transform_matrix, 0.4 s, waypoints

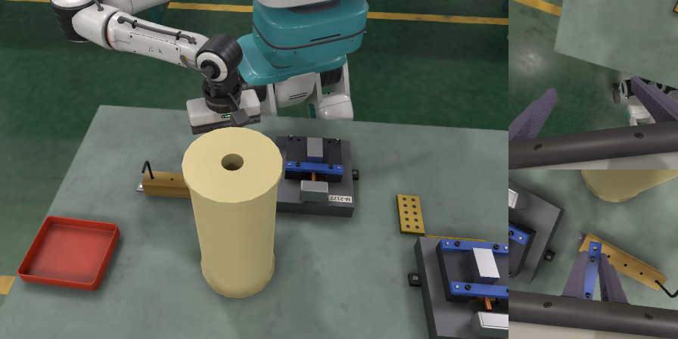R 373 -332 113, 0 1 -100, -9 -100 -1, 19. L 398 362 293, 0 0 -100, 0 -100 0, 128. Base. Camera 952 -484 790, -61 22 -76, 34 94 0
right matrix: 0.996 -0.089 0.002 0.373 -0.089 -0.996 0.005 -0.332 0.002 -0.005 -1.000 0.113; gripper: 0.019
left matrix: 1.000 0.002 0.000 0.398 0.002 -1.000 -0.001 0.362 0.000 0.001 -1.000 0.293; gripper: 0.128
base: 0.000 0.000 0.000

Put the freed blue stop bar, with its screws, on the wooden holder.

right matrix: 0.906 -0.423 0.002 0.384 -0.423 -0.906 -0.002 -0.386 0.002 0.001 -1.000 0.084; gripper: 0.000
left matrix: 1.000 0.002 0.000 0.397 0.002 -1.000 0.000 0.363 0.000 0.000 -1.000 0.293
base: -0.001 0.000 0.000
